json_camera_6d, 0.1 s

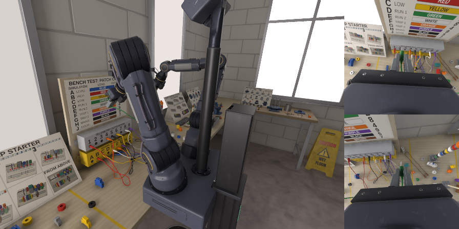R -140 -140 1171, -46 72 51, 51 -25 82, 11. L -323 -51 874, -63 54 55, 50 -26 83, 11. Base. Camera 679, 4 -95 -32
{"right": {"position": [-0.140, -0.140, 1.171], "rotation": [-0.726, -0.641, 0.249, 0.506, -0.254, 0.824], "gripper": 0.011}, "left": {"position": [-0.323, -0.051, 0.874], "rotation": [-0.594, -0.797, 0.108, 0.498, -0.259, 0.827], "gripper": 0.011}, "base": [0.000, 0.000, 0.000]}

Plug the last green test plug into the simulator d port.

{"right": {"position": [-0.142, -0.139, 1.172], "rotation": [-0.726, -0.641, 0.250, 0.507, -0.253, 0.824], "gripper": 0.000}, "left": {"position": [-0.323, -0.051, 0.875], "rotation": [-0.593, -0.798, 0.108, 0.499, -0.259, 0.827], "gripper": 0.000}, "base": [0.035, 0.015, 0.000]}
